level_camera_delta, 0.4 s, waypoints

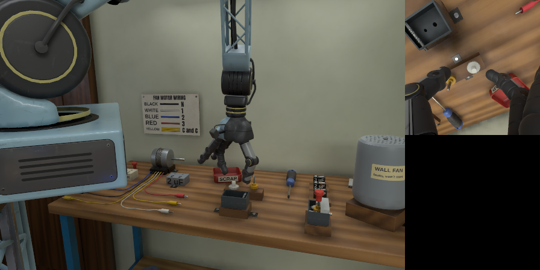R 86 318 907, -5 100 5, -65 -6 76, 66, tips 0 -53 176, 30 121 160, 0 36 178, -30 122 160. Base. Camera 403, -1 21 98, 100 3 0

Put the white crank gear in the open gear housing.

R500500500500500500473t500518500i500504497m500489500r500503497 B500500500
